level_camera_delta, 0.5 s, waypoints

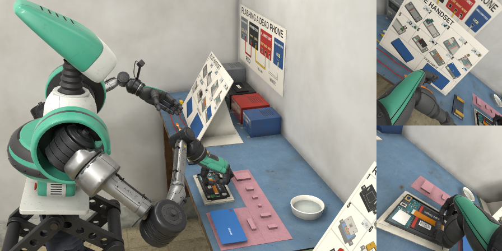R 65 816 1301, 3 100 0, 99 -3 12, 7, tips 18 31 106, 18 63 108, 6 43 74, -10 40 66, -22 40 59. L -101 700 1700, 52 42 -74, -69 -30 -66, 96, tips 15 12 123, 21 -106 124, 4 -106 125, -13 -107 122, -28 -104 102. Base. Camera 842, -2 42 91, 100 4 0

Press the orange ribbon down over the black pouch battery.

R502513520502500488501t500500500i500500500m500500500r500500500l500500500 L500500500t500500500m500500500 B500500500
